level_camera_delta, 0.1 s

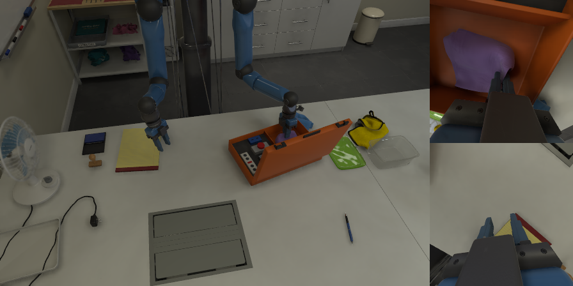R -242 1032 930, 21 97 -15, -58 0 -81, 39. L 378 1151 1111, 5 99 -13, -40 14 91, 8. Base. Camera 1182, 0 74 67, 100 0 0

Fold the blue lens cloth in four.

R500500500 L500499500500500500508 B500500500
